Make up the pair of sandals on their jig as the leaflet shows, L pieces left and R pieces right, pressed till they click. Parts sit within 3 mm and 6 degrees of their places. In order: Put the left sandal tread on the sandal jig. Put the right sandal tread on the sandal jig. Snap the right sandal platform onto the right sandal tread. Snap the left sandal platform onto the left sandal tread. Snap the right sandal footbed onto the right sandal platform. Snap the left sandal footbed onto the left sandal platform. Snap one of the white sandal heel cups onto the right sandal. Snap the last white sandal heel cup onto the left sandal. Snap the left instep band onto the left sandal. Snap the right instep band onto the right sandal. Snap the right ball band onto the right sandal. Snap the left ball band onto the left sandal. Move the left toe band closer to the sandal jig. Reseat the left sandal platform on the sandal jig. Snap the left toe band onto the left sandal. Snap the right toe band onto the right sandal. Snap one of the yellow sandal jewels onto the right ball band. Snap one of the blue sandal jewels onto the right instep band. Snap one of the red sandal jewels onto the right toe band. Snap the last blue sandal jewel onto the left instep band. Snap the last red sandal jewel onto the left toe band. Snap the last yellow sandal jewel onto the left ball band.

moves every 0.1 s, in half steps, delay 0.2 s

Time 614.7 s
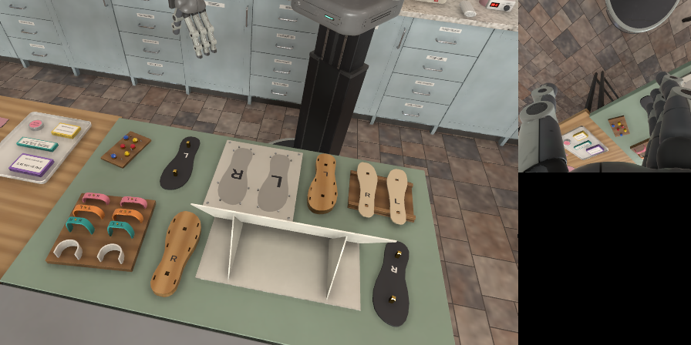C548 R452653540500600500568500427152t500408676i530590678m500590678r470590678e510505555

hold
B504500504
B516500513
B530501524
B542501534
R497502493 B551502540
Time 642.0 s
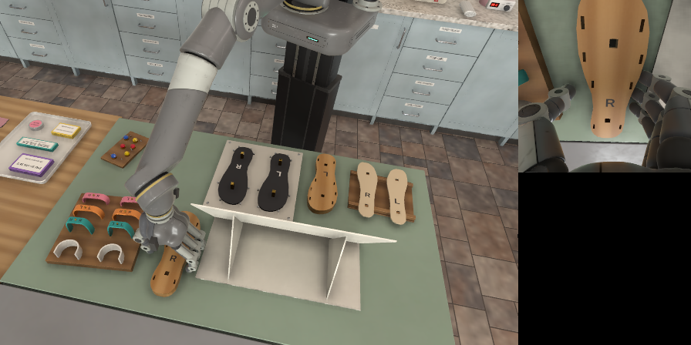C548 R458708363501600500598499482091t500440676i530561678m500554678r470557678e494583436

Rt500503500m500501500r500495500
Rt500503500m500501500r500495500
Rt500504500r500495500
Rt500504500r500495500
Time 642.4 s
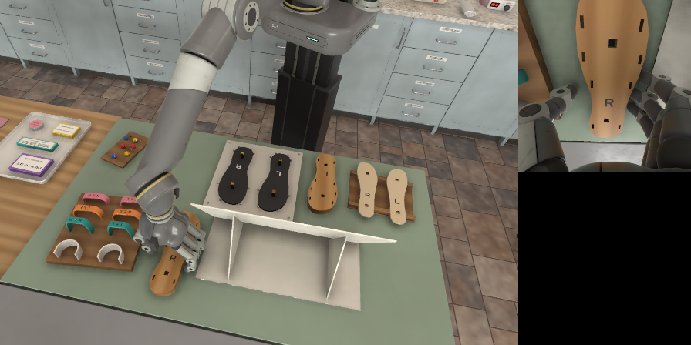C548 R458708363501600500598499482086t500443676i530561678m500552678r470552678e494583436

Rt500504500r500495500
Rt500505500r500495500
Rr500495500
Rt500505500r500500499
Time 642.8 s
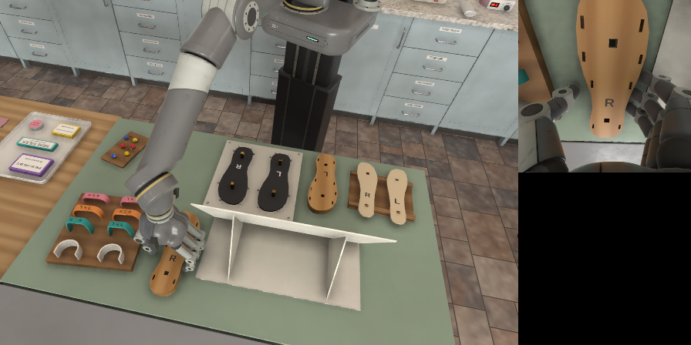C548 R458708363501600500598499482082t500447676i530561678m500552678r470548678e494583436

Rt500505500r500501500
Rt500505500
Rt500505500
Rt500505500
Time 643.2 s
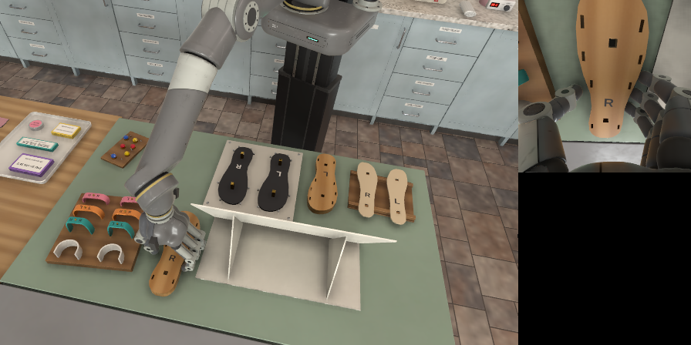C548 R458708363501600500598499482077t500452676i530561678m500552678r470548678e494583436

Rt500505500
Rt500505500
Rt500505500
Rt500505500
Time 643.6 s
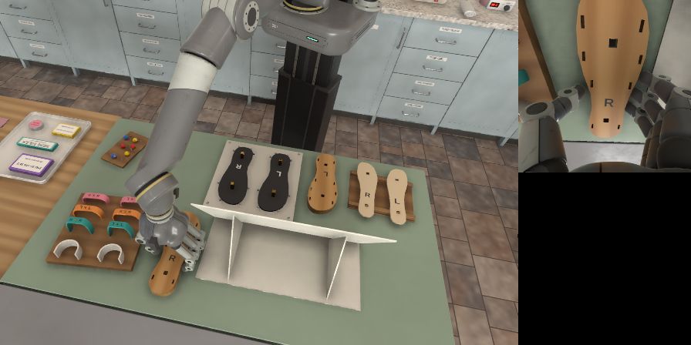C548 R458708363501600500598500482072t500457676i530561678m500552678r470548678e494583436

Rt500505500
Rt500506500
Rt500506500
Rt500506500
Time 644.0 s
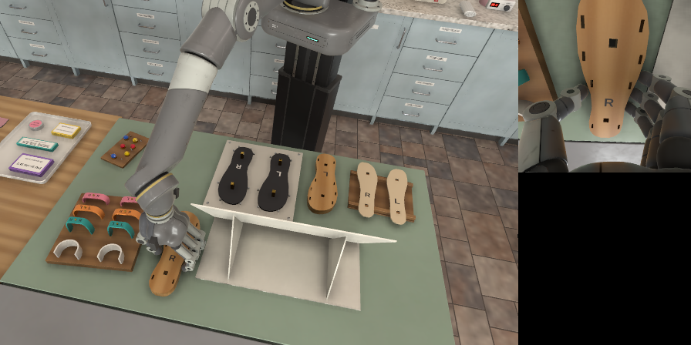C548 R458708363500600500598500482068t500461676i530561678m500552678r470548678e494583436

Rt500506500
Rt500506500
Rt500512497i500493501m500494500r500494500
Rt500523491i500486500m500487499r500487498
Rt500531486i500481499m500480498r500480497
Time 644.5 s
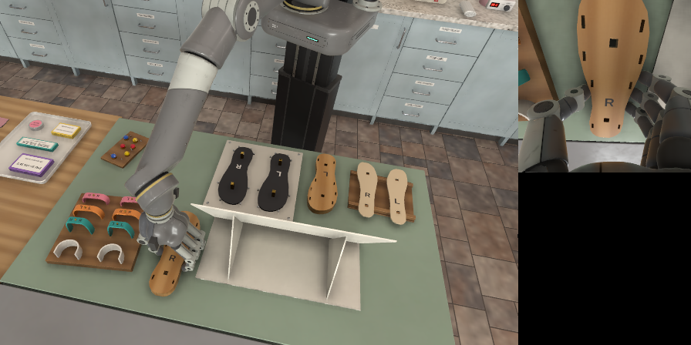C548 R458708363500600500598500482063t500466677i530561678m500553678r470548678e494582436

Rt500530487
Rt500531488i500481499m500480498r500480497
Rt500530488
hold
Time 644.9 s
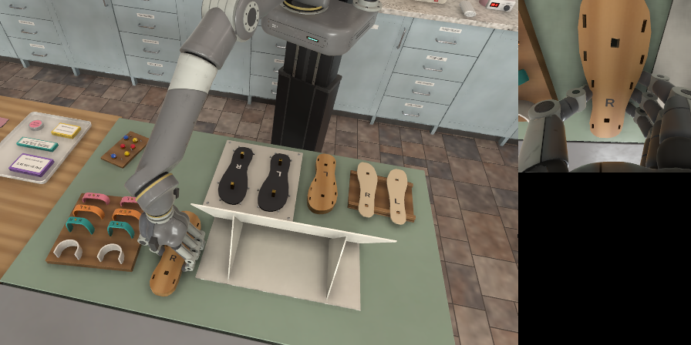C548 R458708363501600500598499482058t500470675i530558678m500551678r470546678e494583436

hold
R497478505
R489456516
R469444543
R452444572500502500500
R445446587500508500500
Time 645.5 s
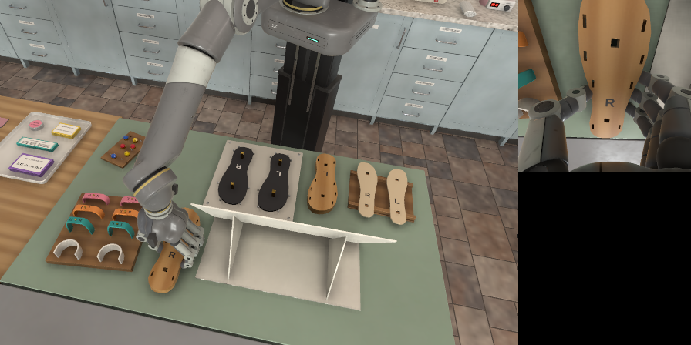C548 R457702365501600500598499482058t500470675i530558678m500551678r470546678e491572438

R455450591502516498500
R481464582502534498500
R506476569502550498500
R523484556502558500500
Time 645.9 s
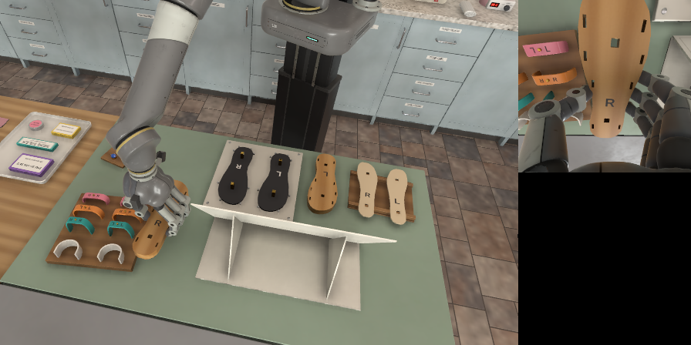C548 R446691384500600500596500472058t500470675i530558678m500551678r470546678e485553447

R529488547502558500500e529456498
R532494543500558498500e532464494
R533496539500558498500e529468498
R535496538502556498500e527470497
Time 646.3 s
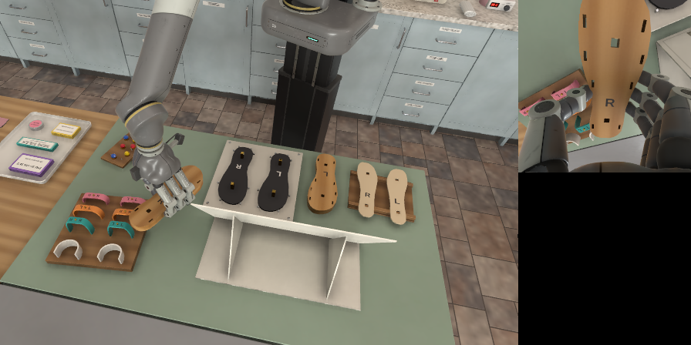C548 R452688396500600499575499433058t500470675i530558678m500551678r470546678e490543448

R537494536502556498500
R538496534502556500500
R538500532502556500500
R539500530500558500500
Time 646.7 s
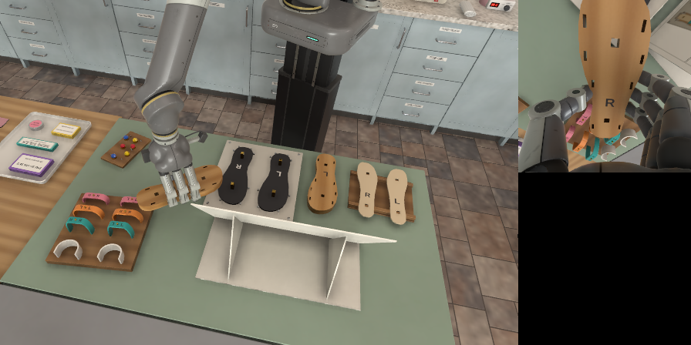C548 R460687405501600499538499407058t500470675i530558678m500551678r470546678e497536448

R538498532500558500500
R540498533502556498500
R541498531500556498500
R539500530500556500500
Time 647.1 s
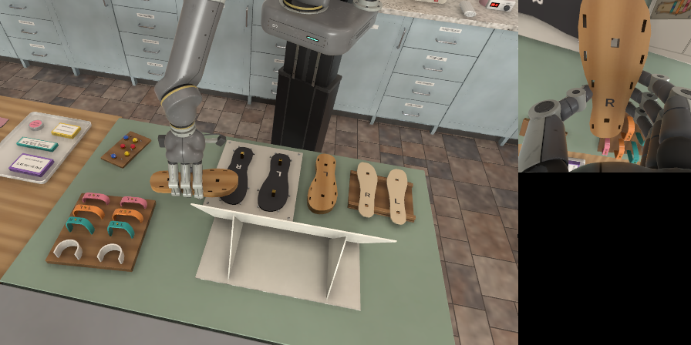C548 R468687412500600499493499400058t500470675i530558678m500551678r470546678e504532446

R538498532500558500500
R540498533500558500500
R538500532502556500500
R539500530500556500500
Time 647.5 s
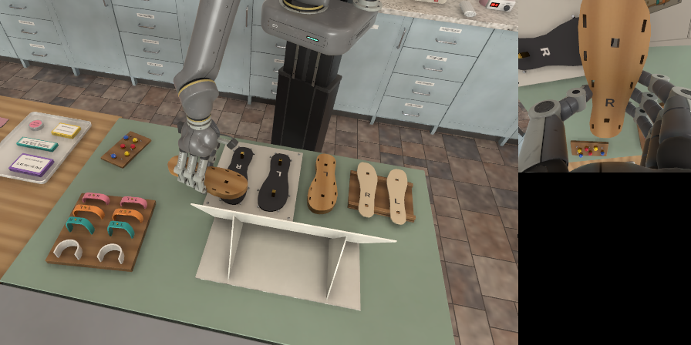C548 R476687418500600499455499411058t500470675i530558678m500551678r470546678e509529446

R541502531500556500500e529492496
R541502531500558498500e529494496
R539502530500558500500
R539504530500556500500
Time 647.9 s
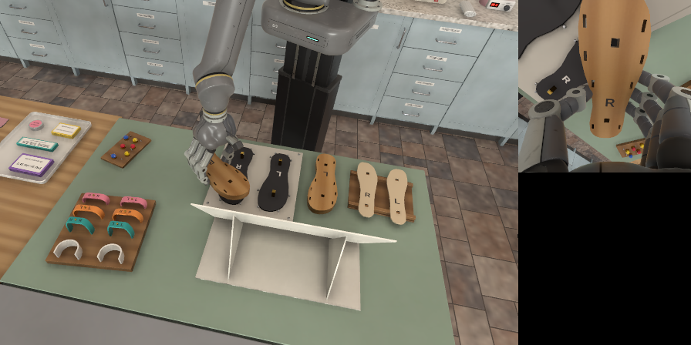C548 R486688426499600499417499444058t500470675i530558678m500551678r470546678e517526445

R538508532500556500500
R538512532500556500500
R539518530500554500500
R530524525500544500500
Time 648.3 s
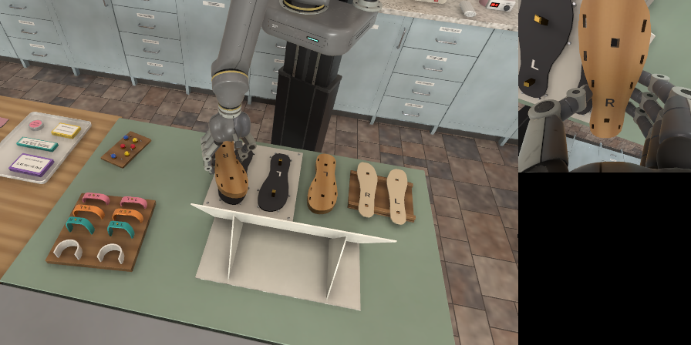C548 R495689433499600500401499486058t500470675i530558678m500551678r470546678e519525445

R521526517500530498500
R511516508500514498500
Rt500529489
R500500500500500500500
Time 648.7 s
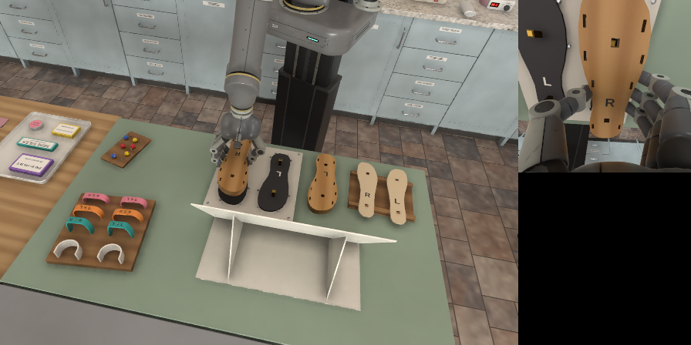C548 R501694438499600500401499516058t500470675i530558678m500551678r470546678e513528445

hold
hold
R500504498498500502500
R500508498
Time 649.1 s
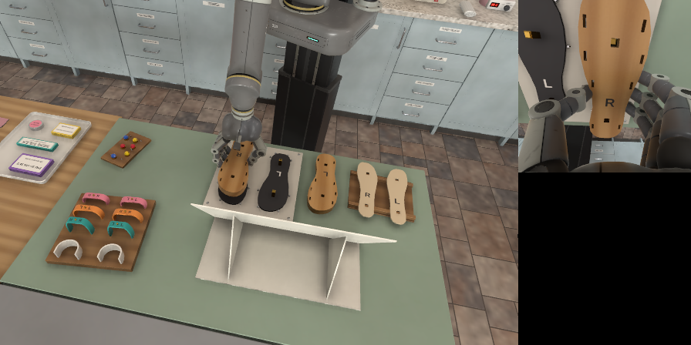C548 R501695438499600501401499517058t500470675i530558678m500551678r470546678e513528445

R498510500
R500510498500500502500
R502512498
R500516500
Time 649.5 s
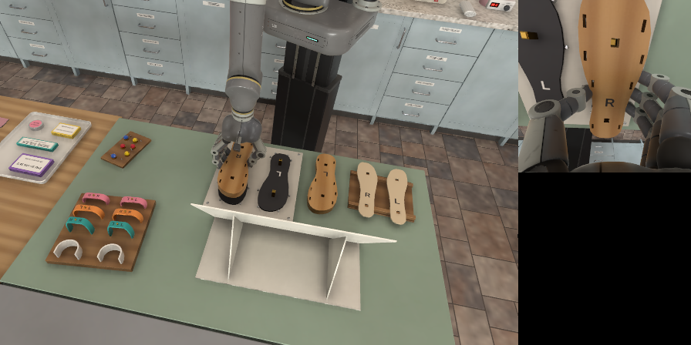C548 R500697438499600500401499517058t500470675i530558678m500551678r470546678e507529447

R500520500
R500520500
R500520500e457524510
R500520498498500500500e459524510
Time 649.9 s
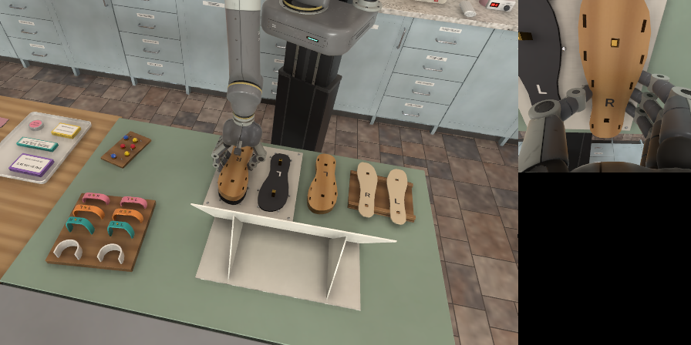C548 R501701437498600500401498517058t500470675i530558678m500551678r470546678e500534447

R500518500e470522506
R500522498t500531487r500481497e475524503
R500522498e482524500
Re486518499
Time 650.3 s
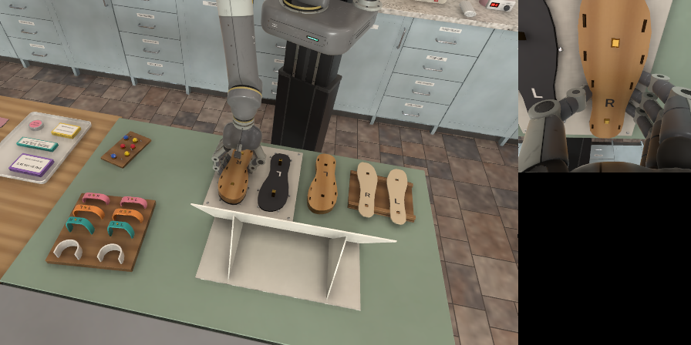C548 R501704437497600499402498517058t500470675i530558678m500551678r470546678e494537449

R498510498
R498504498
R498504498
hold
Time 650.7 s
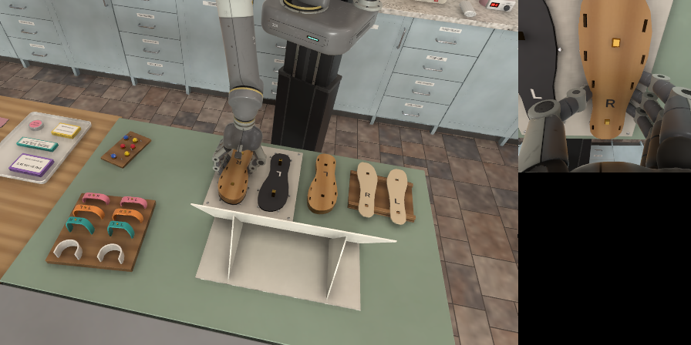C548 R501704437497600499402497517057t500470675i530559678m500551678r470547678e495537449

hold
R498504498t500516495i500490500m500490499r500490499
R498502498t500501500i500500501m500499500r500499500
Rt500499500i500502500m500501500r500501500
Rt500498500i500503500m500503500r500503500
Rt500497500i500503500m500503500r500503500
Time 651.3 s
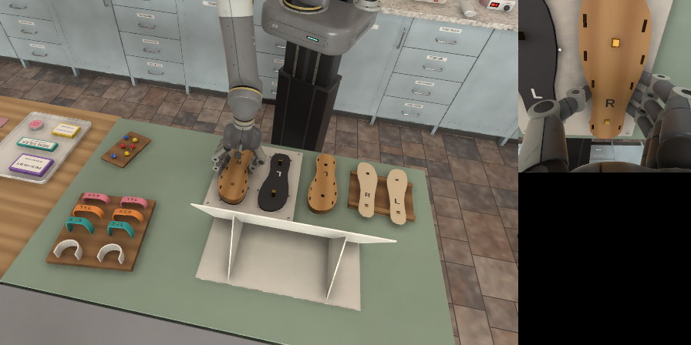C548 R501704437498600499401498517061t500469675i530560678m500553678r470548678e495537449

Rt500487500i500507500m500508500r500508500
Rt500470500i500512500m500513500r500513500
Rt500474500i500508499m500509500r500509500
Rt500483500i500502499m500502500r500502500
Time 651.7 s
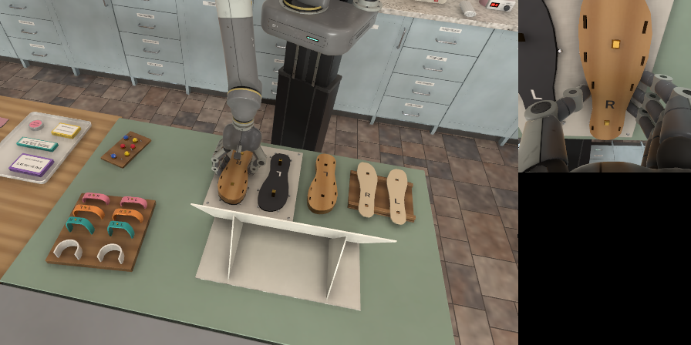C548 R501704437498600499401498517080t500457675i530567679m500561678r470556678e495537448

Rt500494500i500497500m500496500
R500496502t500500501i500496500r500496500
R500480502i500489500m500495500
R506460499t500501500i500488500m500495500
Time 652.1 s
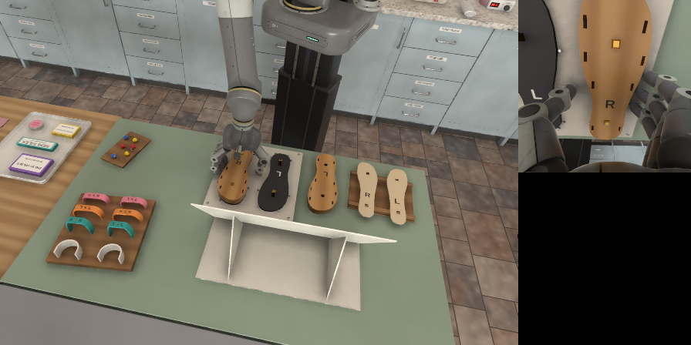C548 R501704437498600499401498517097t500441676i530569678m500562678r470558678e495537449

R533450497i500494500m500495500
R562450496i500494500r500499500
R585464495502502500500t500496500i500499500m500499500
R601482494t500503500i500495500m500497500r500496500e566482487
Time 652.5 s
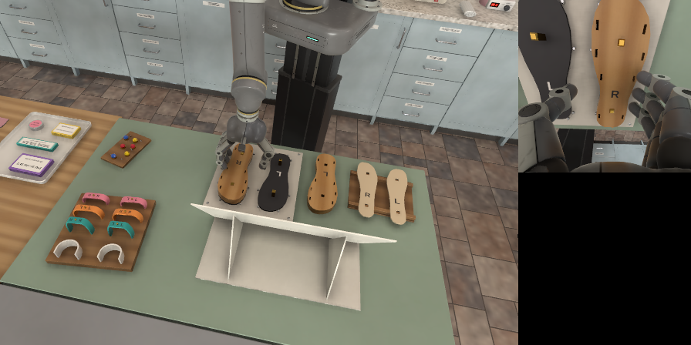C548 R508694437498600499401498517091t500442676i530559678m500557678r470556678e508526448

R609494494502500498500t500501500i500498500m500499500r500499500e541496488
R609498494500500498500t500505500i500496500m500497500r500497500e542502484
R609500494t500500501i500500501m500501500r500501500e549506480
R609502494500500498500t500499500e555508479
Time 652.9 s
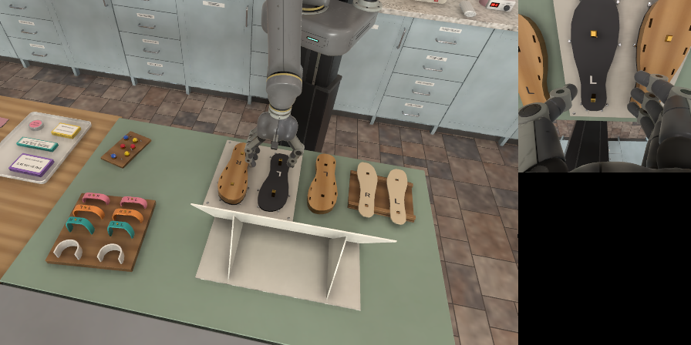C548 R531691435498600500402498518089t500443676i530555678m500555678r470554678e521524445

R610506492500502498500i500501500m500501500r500502500
R606510493500502498500
R597516494
R587524493500500498500
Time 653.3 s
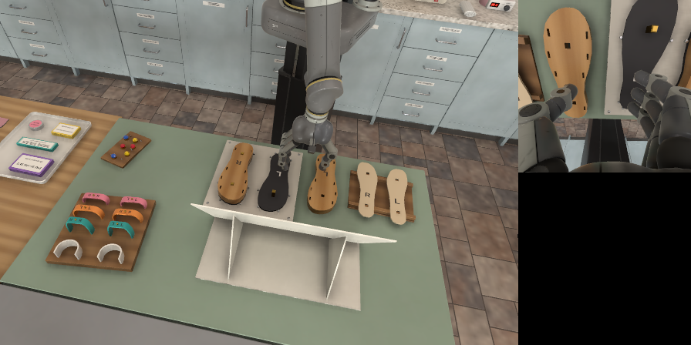C548 R556692433499600500402499519090t500442676i530555678m500555678r470555678e534527440

R558528494
R529526498
R510514500
R502504498
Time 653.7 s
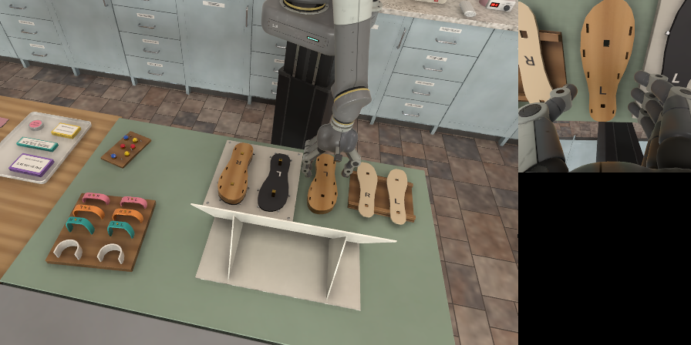C548 R569698433499600501402499519090t500442676i530555678m500555678r470555678e543534435

hold
hold
R497520504e486524487
R497542505498502498500e476546477
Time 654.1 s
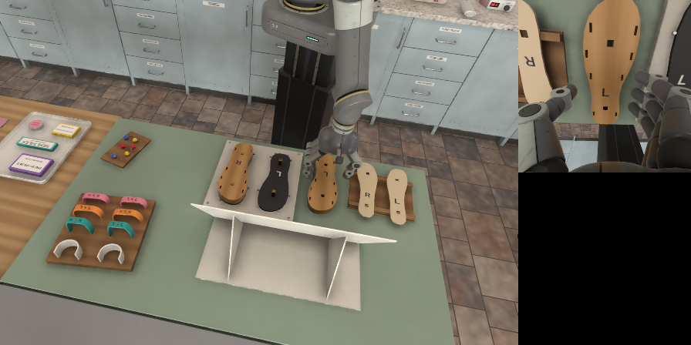C548 R570699432500600500402500519090t500442676i530555678m500555678r470555678e543534435

R498544502e480548478
R498532500e485536483
R500516500e494520491
Re496508497
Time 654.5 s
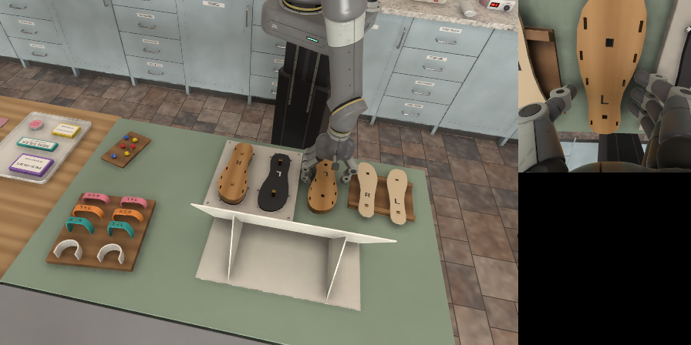C548 R569707433501600500402501520090t500442676i530555678m500555678r470555678e540544430

R498500500
hold
Rt500504500i500496500m500496500r500496500
Rt500505500i500495500m500495500r500495500
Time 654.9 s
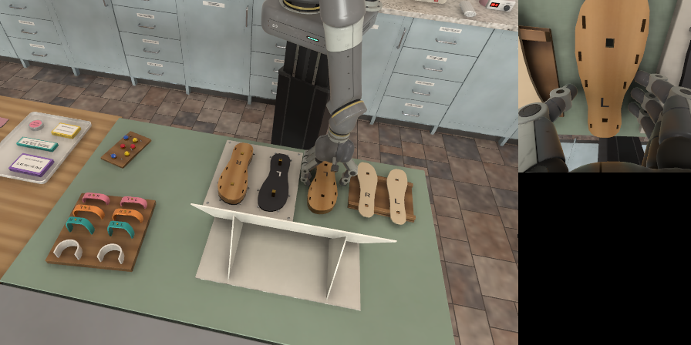C548 R569708433501600500402501520090t500442676i530555678m500555678r470555678e539544430

R498502500500500500500t500505500i500495500m500495500r500495500
Rt500505500i500495500m500495500r500495500
Rt500505500i500495500m500495500r500495500
Rt500505500i500495500m500495500r500495500
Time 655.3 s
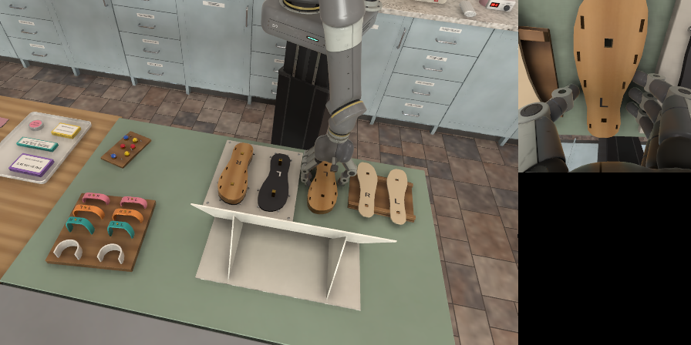C548 R569708433500600500402500520081t500447676i530551678m500551678r470551678e540544430

Rt500505500i500499500m500495500r500495500
Rt500505500m500495500r500495500
Rt500505500m500495500r500495500
Rt500505500m500495500r500495500
